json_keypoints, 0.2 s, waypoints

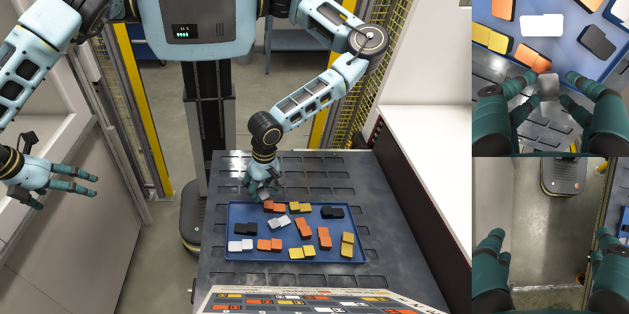R 490 -325 235, -27 22 -94, -2 97 23, 112, tips 19 -66 131, 19 66 131, -19 66 131, -19 -66 131. L 418 145 93, 5 2 -100, 35 -94 0, 36, tips 19 27 131, 19 -26 131, -19 -20 131, -19 20 131. Base. Camera 910 37 721, -71 5 -70, 8 100 -1
{"right": {"points": [523.2, -351.1, 347.0, 491.4, -389.2, 219.4, 489.3, -261.0, 249.6], "thumb": [18.6, -65.9, 131.1], "index": [18.6, 65.8, 131.2], "middle": [-18.6, 65.8, 131.2], "ring": [-18.6, -65.8, 131.2]}, "left": {"points": [411.4, 143.5, 212.4, 427.4, 119.0, 92.7, 407.6, 171.9, 92.5], "thumb": [18.5, 27.0, 131.0], "index": [18.6, -25.6, 131.2], "middle": [-18.6, -20.4, 131.0], "ring": [-18.6, 20.2, 131.0]}, "base": [0.0, 0.0, 0.000]}

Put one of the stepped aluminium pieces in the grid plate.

{"right": {"points": [523.0, -350.6, 347.2, 491.3, -388.8, 219.6, 489.2, -260.6, 249.8], "thumb": [18.6, -65.8, 131.2], "index": [18.6, 65.7, 131.2], "middle": [-18.6, 65.7, 131.2], "ring": [-18.6, -65.7, 131.2]}, "left": {"points": [380.0, 209.1, 212.6, 375.3, 181.1, 92.6, 389.8, 235.9, 92.6], "thumb": [18.6, 26.5, 130.5], "index": [18.6, -26.1, 131.5], "middle": [-18.6, -6.7, 126.1], "ring": [-18.6, 6.4, 126.1]}, "base": [0.4, -0.1, -0.001]}
